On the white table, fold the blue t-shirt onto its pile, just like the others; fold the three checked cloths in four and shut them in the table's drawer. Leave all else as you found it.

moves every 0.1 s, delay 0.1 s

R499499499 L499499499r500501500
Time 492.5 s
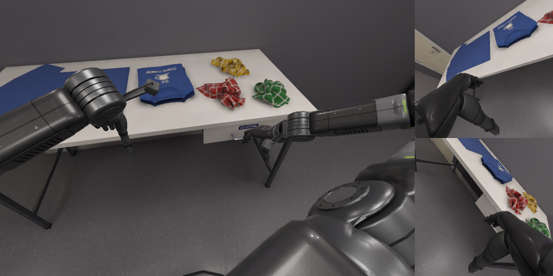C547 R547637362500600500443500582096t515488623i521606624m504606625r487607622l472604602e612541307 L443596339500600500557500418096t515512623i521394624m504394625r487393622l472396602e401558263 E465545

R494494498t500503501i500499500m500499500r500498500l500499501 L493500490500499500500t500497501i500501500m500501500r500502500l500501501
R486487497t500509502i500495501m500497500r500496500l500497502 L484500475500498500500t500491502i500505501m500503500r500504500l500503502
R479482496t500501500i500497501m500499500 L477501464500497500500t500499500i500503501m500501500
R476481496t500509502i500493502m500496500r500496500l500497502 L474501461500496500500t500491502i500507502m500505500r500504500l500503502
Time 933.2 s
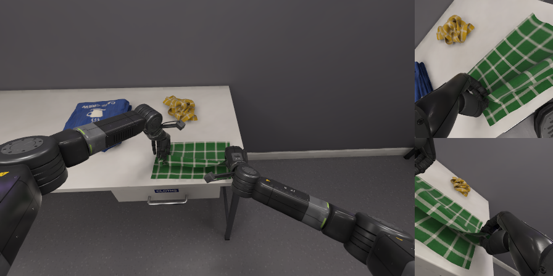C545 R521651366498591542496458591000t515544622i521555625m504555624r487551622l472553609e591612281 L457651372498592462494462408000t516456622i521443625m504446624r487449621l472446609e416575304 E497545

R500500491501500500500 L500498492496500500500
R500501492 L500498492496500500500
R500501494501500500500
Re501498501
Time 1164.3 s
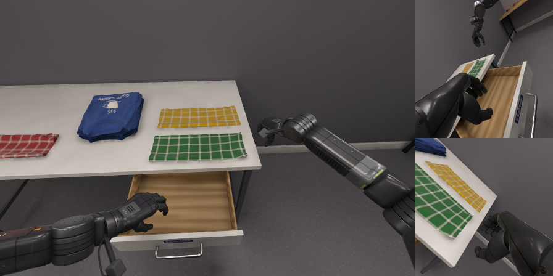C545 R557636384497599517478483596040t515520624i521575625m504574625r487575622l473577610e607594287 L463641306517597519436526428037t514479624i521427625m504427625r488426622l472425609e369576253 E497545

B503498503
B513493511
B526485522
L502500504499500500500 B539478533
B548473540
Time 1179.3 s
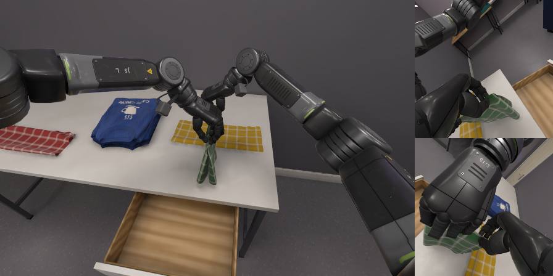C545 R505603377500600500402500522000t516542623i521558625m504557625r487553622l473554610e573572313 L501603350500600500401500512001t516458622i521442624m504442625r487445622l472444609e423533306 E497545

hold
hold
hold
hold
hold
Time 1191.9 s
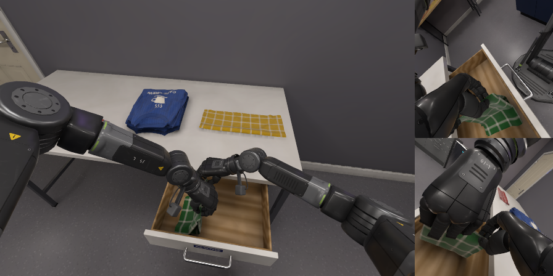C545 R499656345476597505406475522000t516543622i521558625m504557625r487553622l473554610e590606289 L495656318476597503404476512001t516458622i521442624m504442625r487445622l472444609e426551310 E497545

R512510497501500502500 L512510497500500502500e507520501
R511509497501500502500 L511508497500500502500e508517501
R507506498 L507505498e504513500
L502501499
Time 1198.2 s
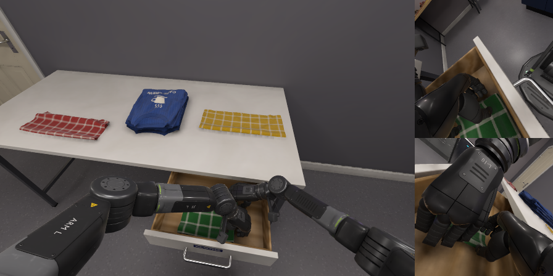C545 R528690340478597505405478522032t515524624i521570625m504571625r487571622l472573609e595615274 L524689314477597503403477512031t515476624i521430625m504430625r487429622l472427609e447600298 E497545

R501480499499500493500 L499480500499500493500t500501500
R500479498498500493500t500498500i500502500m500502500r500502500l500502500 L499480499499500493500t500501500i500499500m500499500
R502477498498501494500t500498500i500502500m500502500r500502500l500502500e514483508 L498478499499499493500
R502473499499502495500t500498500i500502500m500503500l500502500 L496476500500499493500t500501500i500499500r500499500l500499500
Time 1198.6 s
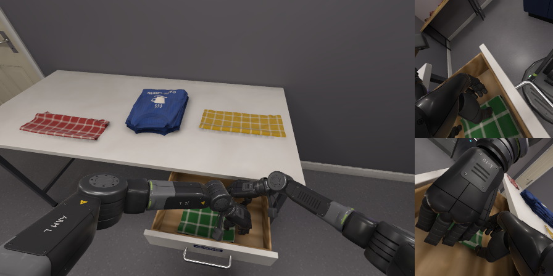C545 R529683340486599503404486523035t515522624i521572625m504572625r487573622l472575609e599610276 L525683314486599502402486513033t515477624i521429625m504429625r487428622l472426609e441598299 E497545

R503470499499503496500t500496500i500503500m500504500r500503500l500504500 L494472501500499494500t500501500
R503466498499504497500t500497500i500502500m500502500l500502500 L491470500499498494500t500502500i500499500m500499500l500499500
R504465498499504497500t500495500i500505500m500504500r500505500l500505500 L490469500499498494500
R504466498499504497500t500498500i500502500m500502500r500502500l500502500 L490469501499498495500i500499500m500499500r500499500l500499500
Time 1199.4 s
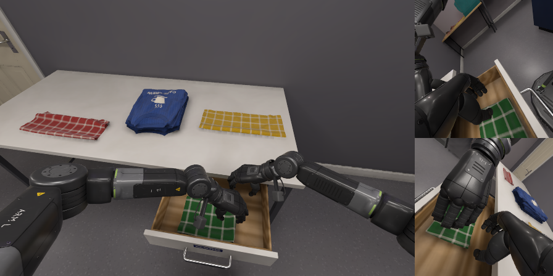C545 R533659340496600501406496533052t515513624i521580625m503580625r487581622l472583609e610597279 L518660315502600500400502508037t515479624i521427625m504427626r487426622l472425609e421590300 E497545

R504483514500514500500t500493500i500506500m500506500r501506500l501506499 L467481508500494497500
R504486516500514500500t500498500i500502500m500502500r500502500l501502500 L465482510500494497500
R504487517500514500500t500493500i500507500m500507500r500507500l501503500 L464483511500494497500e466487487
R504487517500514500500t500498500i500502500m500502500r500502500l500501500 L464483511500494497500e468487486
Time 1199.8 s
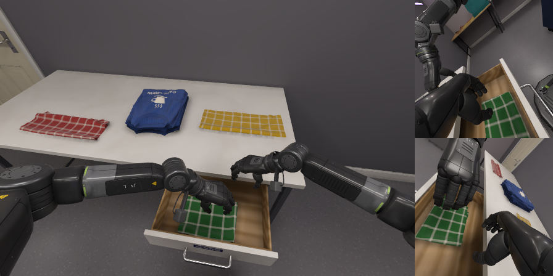C545 R535652346496600502413496549063t515508624i521586626m504586625r488586622l473589609e612595279 L506652319507600501400507500037t515479624i521427625m504427626r487426622l472425609e408586296 E497545

R504486517500514500500t500493500i500506500m500507500r500507499l500506498 L463484510500494497500e468488484
R504486517500514499500t500497500i500502500m500503500r500502499l500503499e498496507 L463484510500494496500
R504486517500514499500t500492500i500507500m500507500r500507500l499507497 L463483510500494497500
R504486517500515500500t500497500i500503500m500503500r500503500l499503499 L464482510500494497500
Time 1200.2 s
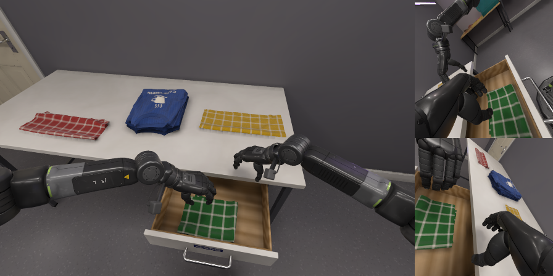C545 R537646353497600502425496566074t515502625i521591626m504592626r488592621l473593608e611594281 L492646323512599502401512491037t515479624i521427625m504427626r487426622l472425609e395581290 E497545

R505488517500515500500t500493500i500507500m500507500r500507500l499507497 L464483510500494497500
R505488516501513500500t500494500m500507500r500507500l500507497 L466485509500494497500
R503492510501508500500i500506500l500505497 L478490506
Rt500498500
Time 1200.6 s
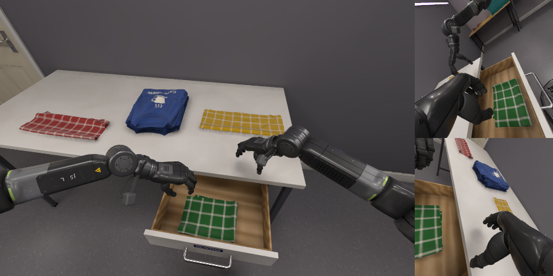C545 R539642360497600502439497579090t515494625i521599626m504599626r488600622l472599605e610593283 L478639328517599503403517483037t515479624i521427625m504427626r487426622l472425609e385577281 E497545

R500498500
L501499499500500500500
hold
L500499499 B502497500
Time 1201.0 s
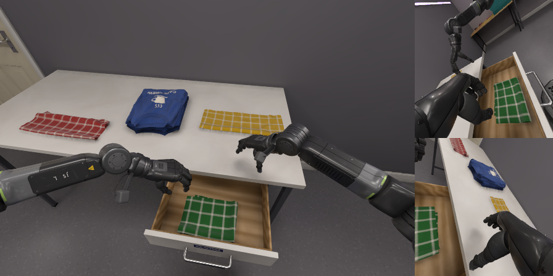C545 R539641361497600503442496581095t515492624i521602625m504602626r488602622l473598606e609593284 L476638328517599503403517482037t515479624i521427625m504427626r487426622l472425609e383577280 E497545

B509488500
B518475500
B526463500
B531456500
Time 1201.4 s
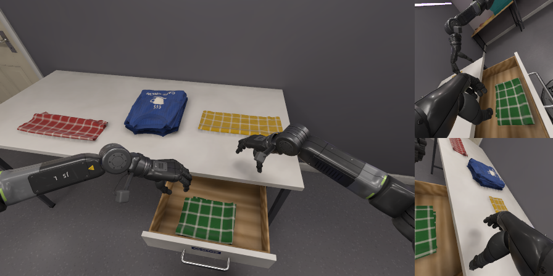C544 R541640362498600504441496581095t515492624i521602625m504602626r488602622l473598606e612593286 L477638329518598504403518482037t515479624i521427625m504427626r487426622l472425609e386577282 E497545

B535451500
B535452500
B531457500
B523467500
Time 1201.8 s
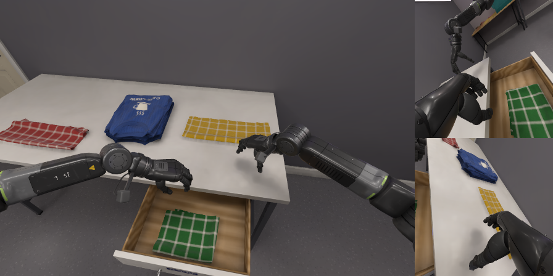C545 R539641361497600503442496581095t515492624i521602625m504602626r488602622l473598606e608593283 L476638328517599503403517482037t515479624i521427625m504427626r487426622l472425609e383577280 E497545

R497497496500500499500 B514479500
hold
hold
hold
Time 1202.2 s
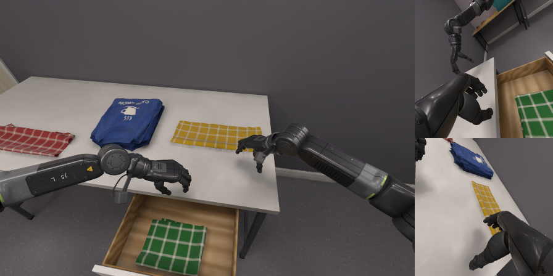C545 R538641360497600503441496581095t515492624i521602625m504602626r488602622l473598606e607593282 L475638327517599503403517482037t515479624i521427625m504427626r487426622l472425609e381577278 E497545

R499499500
hold
hold
hold
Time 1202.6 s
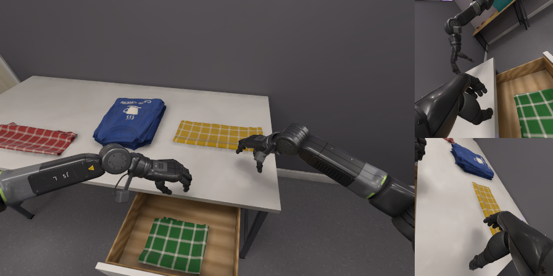C545 R540641361498600503442497581095t515492624i521602625m504602626r488602622l473598606e610593284 L476638329517598503403517482037t515479624i521427625m504427626r487426622l472425609e384577281 E497545

hold
hold
hold
R491502510499503499500 L492499501
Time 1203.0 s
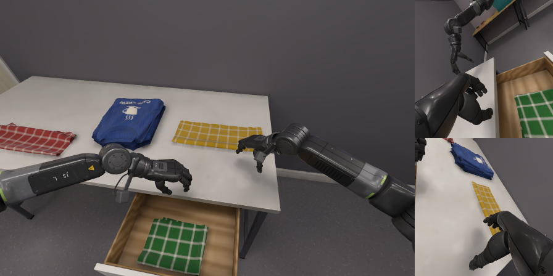C545 R540641361498600503442496581095t515492624i521602625m504602626r488602622l473598606e609593284 L476638328517599503403517482037t515479624i521427625m504427626r487426622l472425609e383577280 E497545

R482506521498507499500 L485499504
R475508527498509499500 L480500505
R476507527498509499500 L480500504
R476507526498509499500 L480499504
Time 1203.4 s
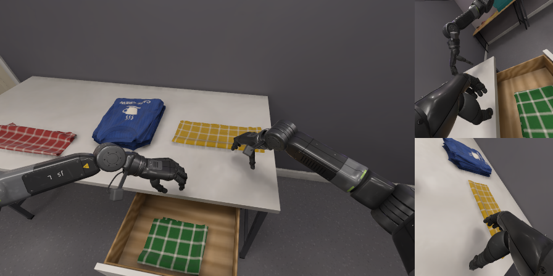C545 R534643368499600500448499585095t515492624i521602625m504602626r488602622l473598606e601596290 L471638330517599503403517482037t515479624i521427625m504427626r487426622l472425609e382577278 E497545

R477507526498509498500 L481499504
R477507526499509498500 L481499503
R478506526499509499500 L482499504
R478507526498509499500 L481499504
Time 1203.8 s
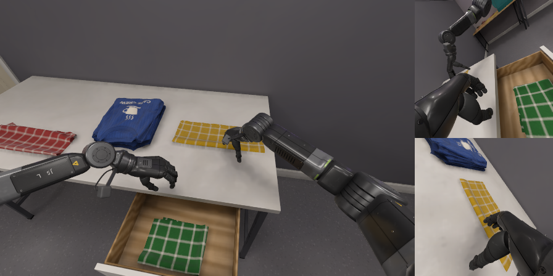C545 R524647379501600497459503591095t515492624i521602625m504602626r488602622l473598606e586597299 L463638332517598503403517482037t515479624i521427625m504427626r487426622l472425609e379577275 E497545

R479507526498508499500 L482500504
R482509524499507499500 L483499504
R487511520500506499500 L484499503
R494512515 L486499502
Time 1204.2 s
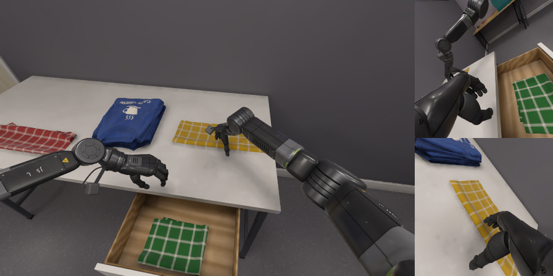C545 R516650390501600493470507595095t515492624i521602625m504602626r488602622l473598606e569595306 L456638334517598503403518482037t515479624i521427625m504427626r487426622l472425609e378576272 E497545

R499514511 L488499501
R503514508 L490498501
R502514507 L491498501
R502511505 L493499501
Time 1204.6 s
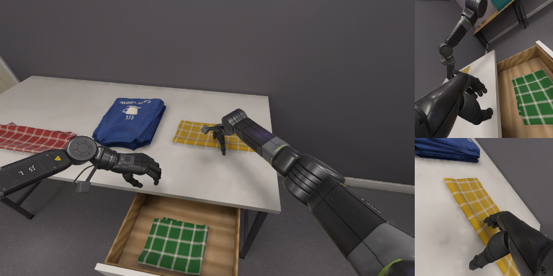C545 R515656395502600493473507596095t515492624i521602625m504602626r488602622l473598606e559593308 L450638335517598503403518482037t515479624i521427625m504427626r487426622l472425609e377576270 E497545

R501509502 L494499500
R501507500 L496499500
R501506499 L498499499
L500499499
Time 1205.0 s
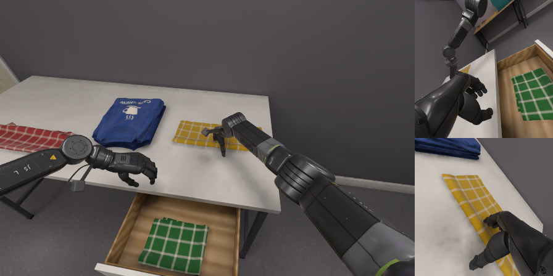C545 R515661397502600494473507596095t515492624i521602625m504602626r488602622l473598606e555592308 L447638335517598503403517482037t515479624i521427625m504427626r487426622l472425609e376576269 E497545

hold
hold
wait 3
R503499499 L503499499
hold
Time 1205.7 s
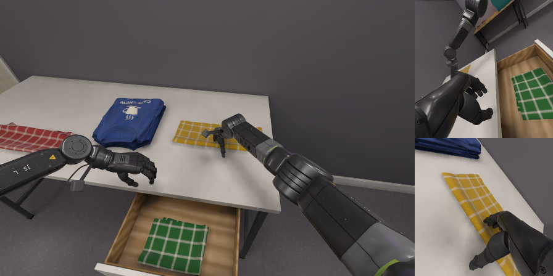C545 R515662397502600494473506596095t515492624i521602625m504602626r488602622l473598606e554593308 L447638335517598503403517482037t515479624i521427625m504427626r487426622l472425609e376576269 E497545

Rm500500499
hold
hold
hold
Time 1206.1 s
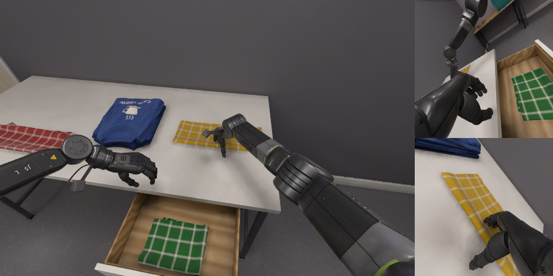C545 R515662397502600494473507596095t515492624i521602625m504602625r488602622l473598606e554593308 L448639335517598503403517482037t515479624i521427625m504427626r487426622l472425609e376576269 E497545

R500499495m500500501
R500499492
R500499490
R500499489
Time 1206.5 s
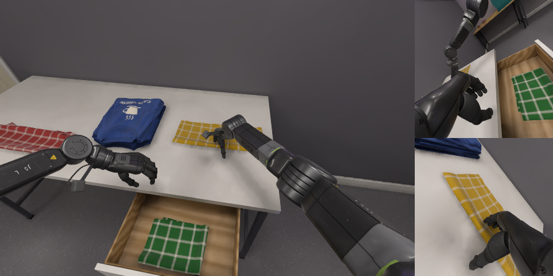C545 R515662395502600494473506596095t515492624i521602625m504603625r488602622l473598606e556594307 L448639335517598503403517482037t515479624i521427625m504427626r487426622l472425609e376576269 E497545

R499499489
R499500487m500499500
R499499485e514505496
R499499483
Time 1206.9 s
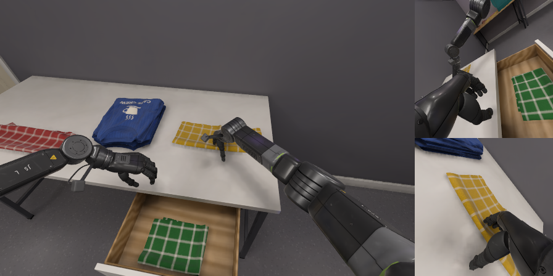C545 R514662391502600494473506596095t515492624i521602625m504602625r488602622l473598606e561597305 L448639335517598503403517482037t515479624i521427625m504427626r487426622l472425609e376576269 E497545

R498499483
R498499482
R499499482
R498500481
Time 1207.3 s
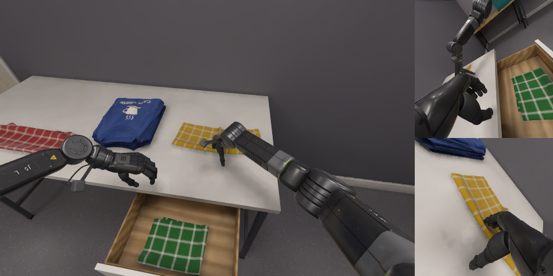C545 R513662384502600494473506596095t515492624i521602625m504602625r488602622l473598606e567600303 L448639335517598503403517482037t515479624i521427625m504427626r487426622l472425609e376576269 E497545

R498499482
R498499483
R500499489
hold
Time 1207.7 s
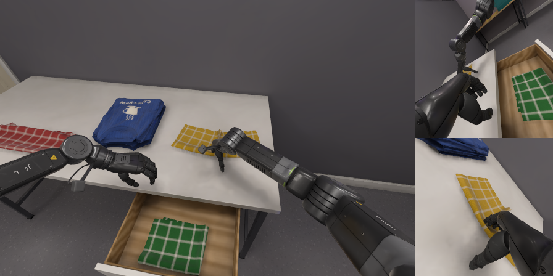C545 R512662378502600494473506596095t515492624i521602625m504602625r488602622l473598606e572603300 L448639335517598503403517482037t515479624i521427625m504427626r487426622l472425609e376576269 E497545

hold
hold
hold
R501494500 L504499506502496495500t500503500i500498500m500497500r500498500l500497500
R501488501 L506501512503493489500
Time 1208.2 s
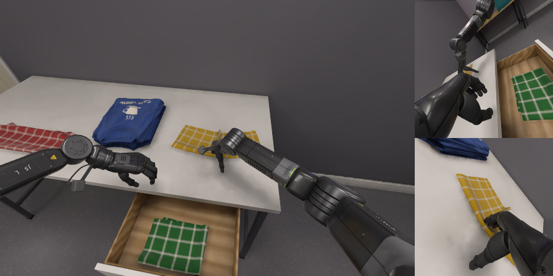C545 R512662377502600494473506596095t515492624i521602625m504602625r488602622l473598606e572603299 L448639336517598503403518482038t515479624i521427625m504427626r487426622l472424609e376576269 E497545

R501484501 L507502516504491486500t500504500i500496500m500496500r500496500l500496500
R502485501 L506503517504490487500t500502500i500498500m500498500r500498499l500498500
R505487501500501500500 L508503519504489489500t500505500i500495500m500495500r500495499l500496500
R509488501500502500500 L510504521503488492500t500502500i500498500m500498500r500498500l500498500
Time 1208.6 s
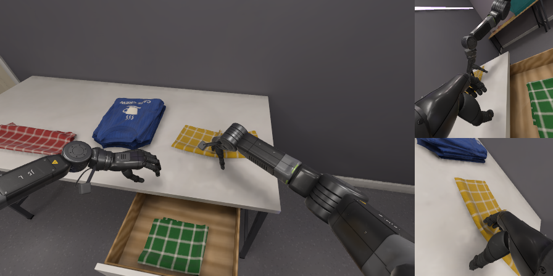C545 R513656378502600494473507596095t515492624i521602625m504602625r488602622l473598606e573602300 L451640343534593512411536471045t515483624i521423625m504423626r487423621l472420609e377581268 E497545

R514490500500504500500 L513505524501486496500t500506500i500494500m500494500r500494500l500495500
R518492500500505500500 L515505526499484500500t500502500i500498500m500499500r500498500l500498500
R520494500500506500500 L517505528499484503500t501507500i500493500m500494500r500493500l500494500
R522495500500506500500e513496499 L517506529499484504500t501502500i500498500m500498500r500498500l500498500
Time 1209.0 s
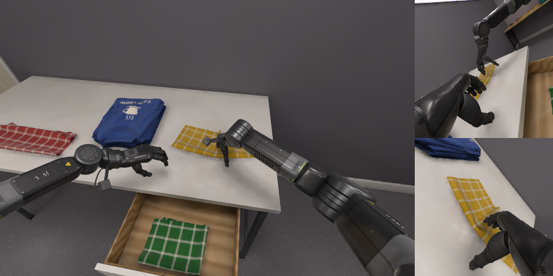C545 R518653378502600494478507597095t515492624i521602625m504602625r488602622l473598606e577601300 L456642353535592519421540454055t514488624i521418625m504418626r487418621l472415610e381585271 E497545

R521495500500506500500 L517506528499484503500t500507500i500494500m500493500r500494500l500495499
R521495500500506500500 L516506527498484503500t500502500i500498500m500498500r501498500l500499500
R517497500500505500500 L514505522498487503500t500507500i500493500m500493500r501493500l500495498
R513498500500503500500 L512503517497490503500t500506500i500494500m500494500r500494500l500495498
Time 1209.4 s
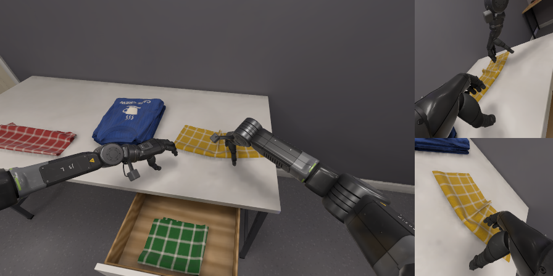C545 R526651379501600494487506599095t515492624i521602625m504602625r488602622l473598606e582600299 L462645365526594523431535436066t515493624i521413626m504413626r488412622l472410609e387579283 E497545

R511498500500502500500 L510503514497492502500
R511499500500503500500 L509503516495491503500t500503500i500497500m500497500r500497500l500495498
R513501500500504500500 L510506519492489506500t500503500i500497500m500497500r500497500l500495498
R515501500500504500500 L511505523492489507500t500505500i500496500m500496500r500496500l500494498
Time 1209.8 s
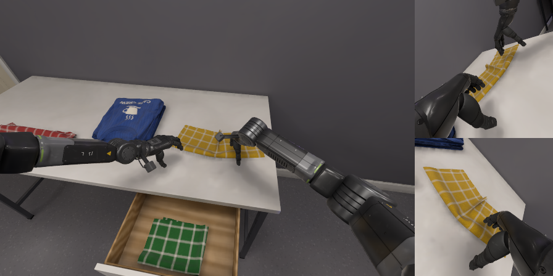C545 R531651379501600493491507599095t515492624i521602625m504602625r488602622l473598606e584599298 L466648372520596520439528426079t515500624i521406626m504406626r488406622l473407608e399561298 E497545

R515501500500503500500 L511505521492489507500e549484523
R513501500500503500500 L509506517492490506500t500502500e541493515
R508500500 L508503512495493504500e530496510
hold
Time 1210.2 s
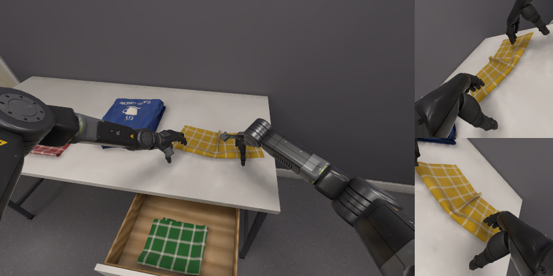C545 R536653379501600493495507600095t515492624i521602625m504602625r488602622l473598606e586599296 L469650380510599512448515416086t515504624i521403626m504403626r487402622l473404606e418552308 E497545

hold
hold
hold
Re499500500 L501499499499500500500e498504500
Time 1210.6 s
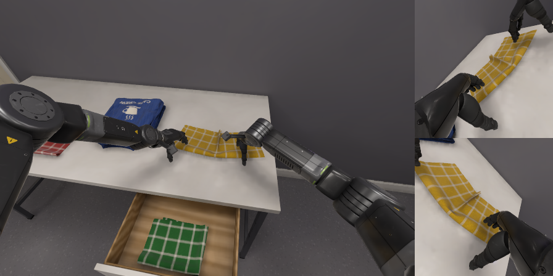C545 R536652379501600493496507600095t515492624i521602625m504602625r488602622l473598606e587600296 L470650381509599511449514415086t515504624i521403626m504403626r487402622l473403606e422551309 E497545

R500499499 L501499499
hold
hold
hold
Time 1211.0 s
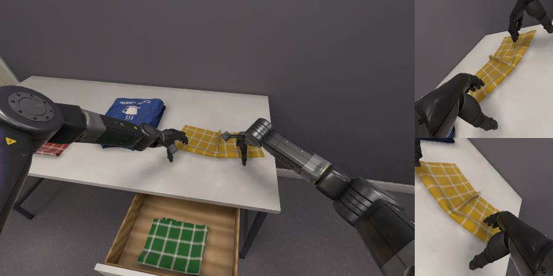C545 R536653379501600493496507600095t515492624i521602625m504602625r488602622l473598606e587600296 L470650381509599510449513415086t515504624i521403626m504403626r487402622l473403606e422552309 E497545

Re499500501 Le496505499
hold
hold
hold
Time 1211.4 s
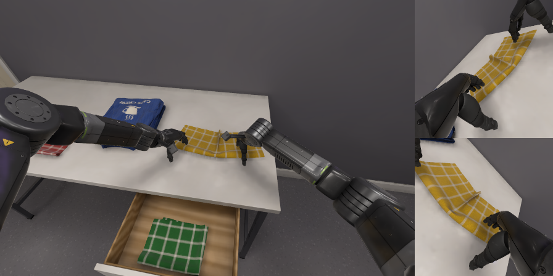C545 R536652379501600493496507600095t515492624i521602625m504602625r488602622l473598606e587600296 L470650381509599510450513415086t515504624i521403626m504403626r487402622l473403606e421552308 E497545

Re498500501 Le497504499
hold
hold
L499499499e497505499
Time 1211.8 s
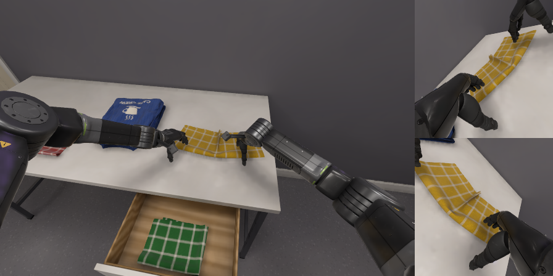C545 R536652379501600493496507600095t515492624i521602625m504602625r488602622l473598606e587600296 L470650381509599510449513415086t515504624i521403626m504403626r487402622l473403606e419554308 E497545

Le495506498
hold
Le493509497
Le490514496
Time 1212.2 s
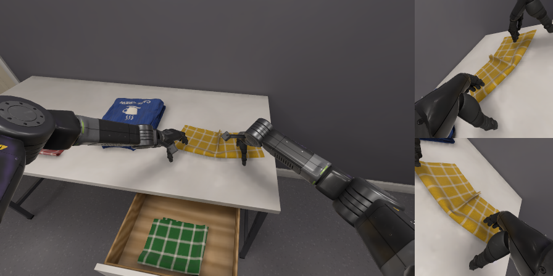C545 R536653379501600493496507600095t515492624i521602625m504602625r488602622l473598606e587600296 L470650381509599510449513415086t515504624i521403626m504403626r487402622l473403606e418556307 E497545

Le488515494
Le489517494
Le488522493
Le488524491
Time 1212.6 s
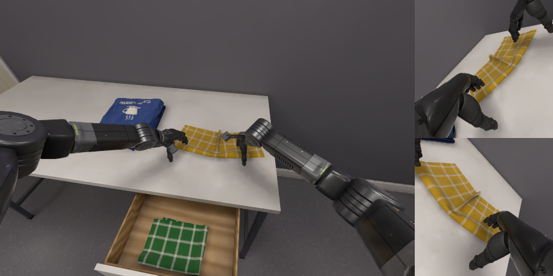C545 R536653379501600493496507600095t515492624i521602625m504602625r488602622l473598606e587600296 L470650381509599510449513415086t515504624i521403626m504403626r487402622l473403606e413561305 E497545

Lt500501500i500499500m500498500r500498500l499497499e490525491
R504499500500501500500 L503500505498497501500t500502500i500498500r500497500e504520498
R510501500500503500500 L509505515494492504500t500501500i500499500r500499500
R515502501500504500500 L514506522491488506500t500503500i500497500m500497500r500497500l500497499
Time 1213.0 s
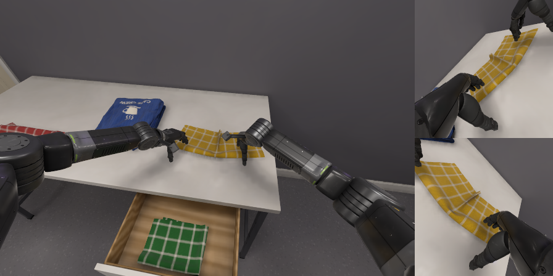C545 R538653380501600493496507600095t515492624i521602625m504602625r488602622l473598606e587600296 L471651383507599508452511413090t515506624i521401626m504401626r487400622l472401605e410571302 E497545

R517504501500504500500 L515508523491487506500t500501500i500498500m500499500r500499500l500499499
R514506500500503500500 L512509518492490505500t500502500i500498500m500497500r500497500l500498499
R509508499500502500500 L508510512495493504500
R504510498500501500500 L503511507
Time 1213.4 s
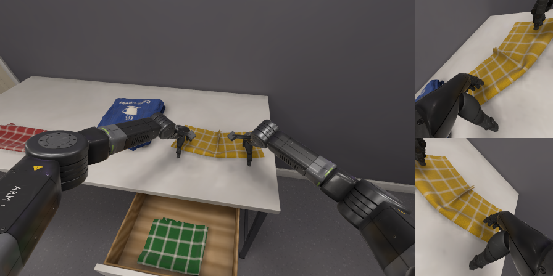C545 R543655380500600493501507600095t515492624i521602625m504602625r488602622l473598606e588600294 L475655390499600496465496406095t515508624i521398625m504399626r487398622l472400605e427574307 E497545

R501511499 L501512502
R499511499 L499511500
R498509499 L499509499
R499508499 L500508499
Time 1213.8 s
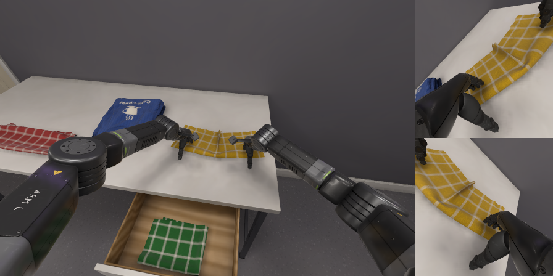C545 R544660380500600493502507600095t515492624i521602625m504602625r488602622l473598606e588602294 L476660392498600495467495406096t515508624i521398625m504398626r487397622l472398604e435579307 E497545

R500507499 L500507498
R500504499 L499504498
hold
Rm500501500
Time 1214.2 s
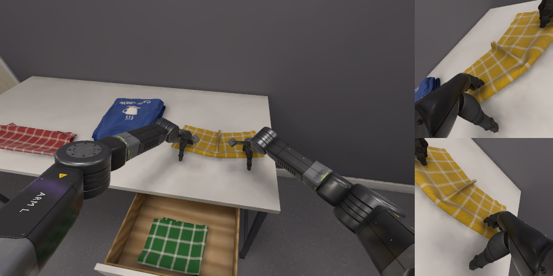C545 R544662381500600494502506600095t515492624i521602625m504601625r488602622l473598606e587603294 L476662392498600496467496406096t515508624i521398625m504398626r487397622l472398604e437581307 E497545

hold
hold
R499501495 L499501495
R499501491 L499501492m500500499
R498501489 L498500489
